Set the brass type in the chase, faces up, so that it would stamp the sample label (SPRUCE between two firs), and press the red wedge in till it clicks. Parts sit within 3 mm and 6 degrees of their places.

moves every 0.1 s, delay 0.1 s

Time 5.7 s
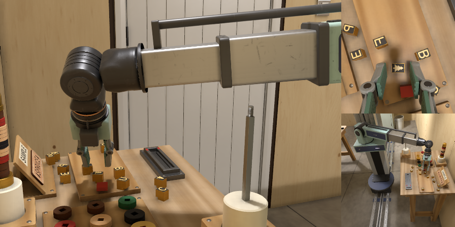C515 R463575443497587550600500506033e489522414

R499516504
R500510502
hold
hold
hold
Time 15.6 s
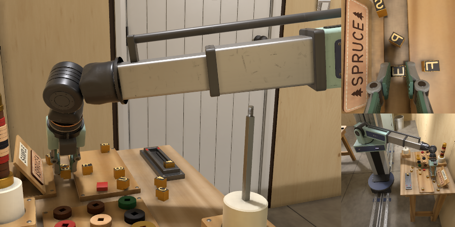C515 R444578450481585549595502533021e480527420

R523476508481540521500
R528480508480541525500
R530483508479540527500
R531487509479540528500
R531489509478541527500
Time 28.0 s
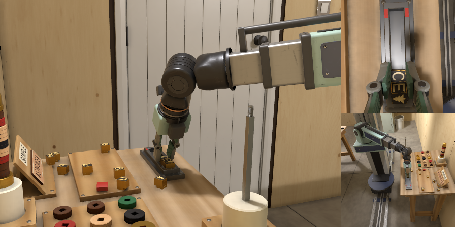C515 R498580470484589543594500534021e530525438

R501500499
R501500499500500500510
R501500499500500500507
hold
R500500500
R499498499499501500500
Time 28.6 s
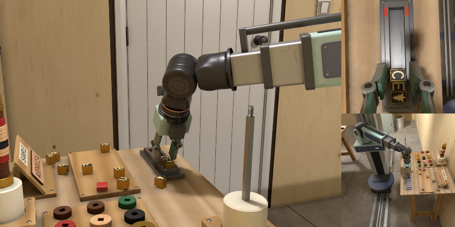C515 R498580470484589544594500534029e531526438

R495487493498506500500
R489477484496512500505
R478475467493523501500
R468480450491532501500
R461488440492537500500
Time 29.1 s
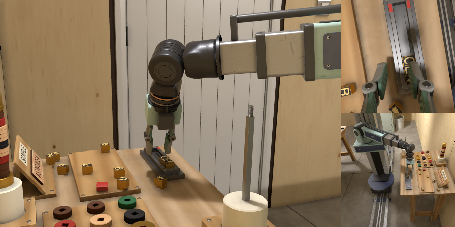C515 R493573462491591540599503515033e524520435

R460496438493538499500
R465504446496534498500
R473509458497528498500
R484509475499517498500
R493505489
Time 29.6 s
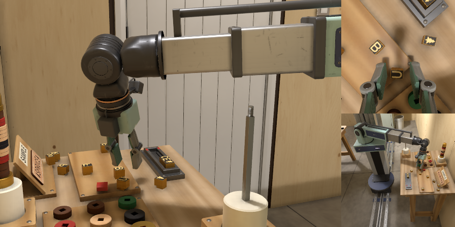C515 R478573438512594532593500464033e498517419

R498501497500502500500
R500500500
hold
R500502501
R501508501499501500500
R501515502
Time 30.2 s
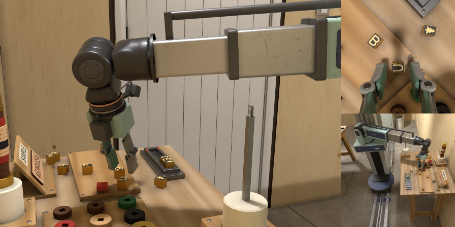C515 R477574437514594532592500461033e494518417

R501518503
R501517503
R501511501
hold
R500501500
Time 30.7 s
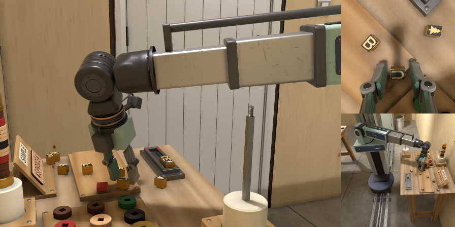C515 R477580438514594531592500460033e494524418

hold
hold
R500500500500501500467
hold
hold
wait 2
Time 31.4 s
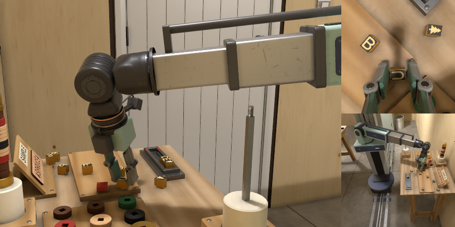C515 R477580438514594531591500459021e494524418

hold
R503493505500496500500
R507480515498489501500
R516472531497480501500
R525472549497471501500
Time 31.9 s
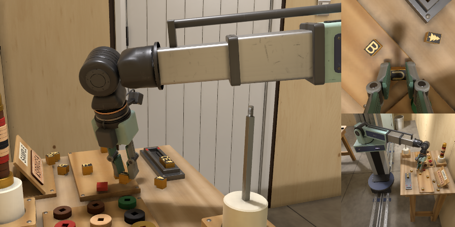C515 R479576441511595531594500467021e496522420

R532481562498464501500
R536490569500461501500
R534501564503463501500
R528511552504469501500
R518514535504478500500
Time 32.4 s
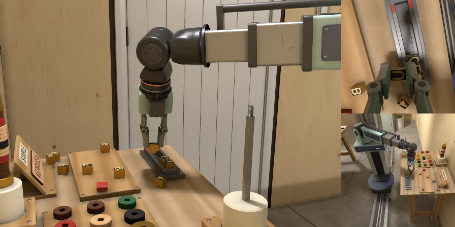C515 R493571468493595530598501520021e518515442

R509510518
hold
hold
hold
hold
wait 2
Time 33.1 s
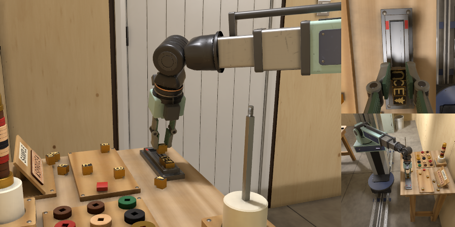C515 R496574475489594532594500534021e526518448

R500501499
hold
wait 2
R501506500
R502511500
R502512500
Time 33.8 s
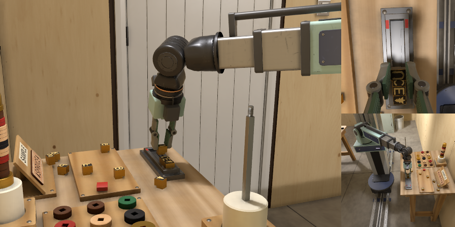C515 R496575474489594532594500534021e526519448

R500508500
R498505500
R497503499
R498504499
R499504498
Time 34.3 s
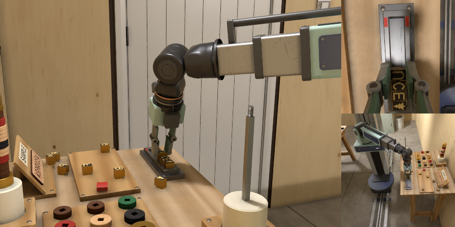C515 R496579474489594532594500533021e526522448

R500505497
R501504497
R501503497
hold
hold
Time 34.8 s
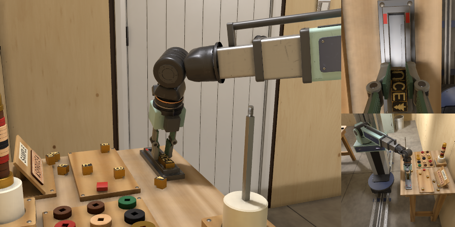C515 R496580474489594532594500533021e526523447

R500500499500500500510
R500500499500500500507
hold
hold
R499498500
R491489501501499501500
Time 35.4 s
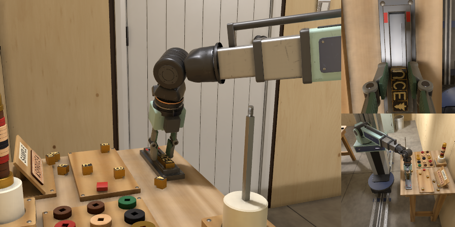C515 R496580473489594532594500534028e526524447

R479479502503498501505
R458478505505498502500
R436482506507497503500
R426489508508497503500
R424493509508496503500
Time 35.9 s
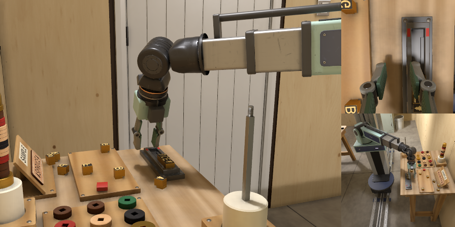C515 R483574474486592537593500536033e515519446

R423496509507496504500
R423499509507496504500
R424501510507496504500
R426504510507496504500
R436507510507497503500
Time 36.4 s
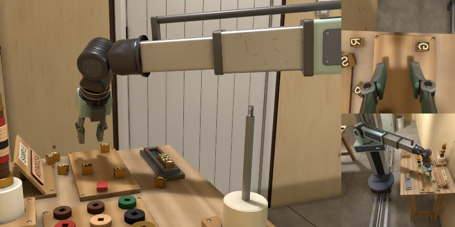C515 R449572479479586546591500541033e485521446

R450509508506497503500
R471507505
R488504502
hold
R500500500
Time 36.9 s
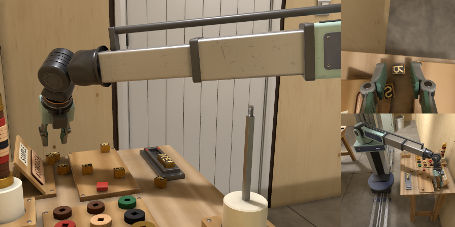C515 R429575482475582551590500544033e467525447

hold
R500501500
R499509502
R498518505
R497523506
R497521505
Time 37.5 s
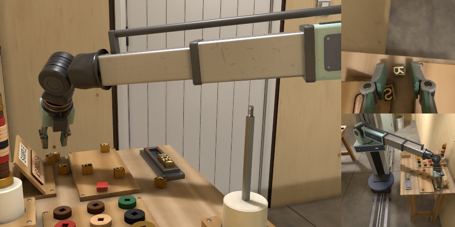C515 R428578482474582551589500545033e467528447

R499513503
hold
hold
R500500500
hold
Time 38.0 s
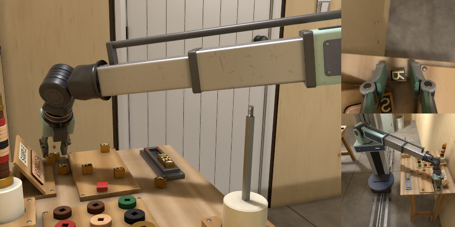C515 R428583484474582551589500545033e467533449

R500500500500501500467
hold
hold
hold
R500498500
R501486500
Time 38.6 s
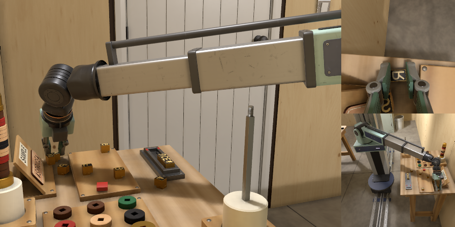C515 R428583484475582552590500544021e466533449

R506473499
R525468497500501500500
R546472496500502500500
R561479495500503500500
R566485494500503500500
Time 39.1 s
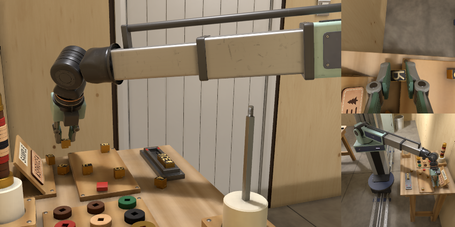C515 R438572483475582552590500543021e474524448

R567491494500503500500
R568494494500503500500
R568497494500504499500
R568500493500504499500
R567504493
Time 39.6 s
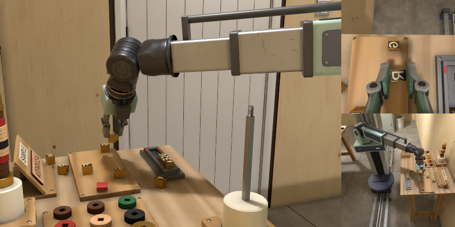C515 R469569480478582553593500538021e503520444

R565508494500503500500
R554512495500503500500
R541513496
R523510497
R510505499
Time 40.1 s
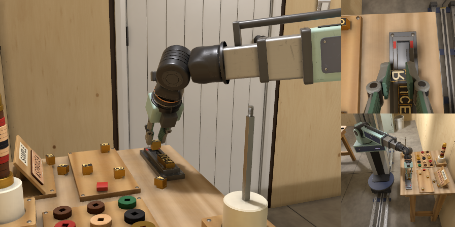C515 R494573478480582554594500534021e528523440

hold
hold
hold
R501506500
R502511500500501500500
R502512500
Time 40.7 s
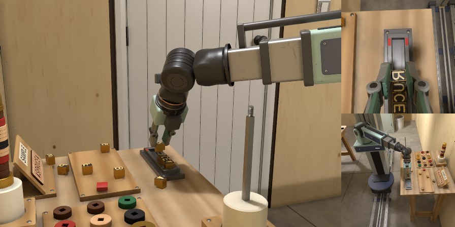C515 R495574478480582554594500534021e530524440

R500509499
R498505499
R497503498
R498503499
R499504499
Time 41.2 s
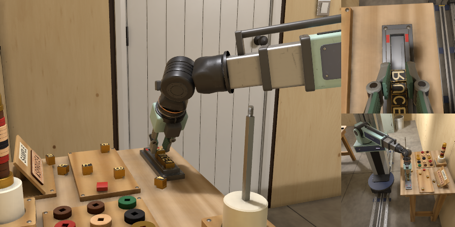C515 R495578478481582554594500533021e529527440

R500505498
R501504496
hold
R501501498
hold
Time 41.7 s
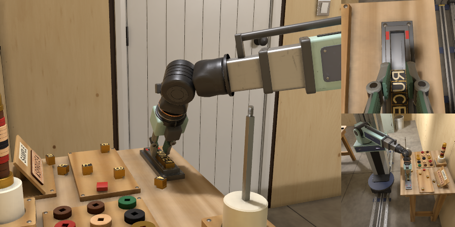C515 R495580477481582554594500533021e530529439

hold
R500501499500500500510
R500501499500500500507
hold
hold
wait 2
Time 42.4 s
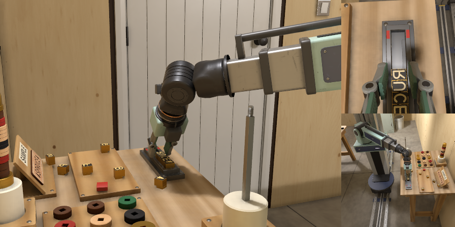C515 R495580476481582554594500533028e530529439

R497494499499501500500
R491484497498503500500
R477478494496507500505
R458480489493512501500
R442486486491516501500
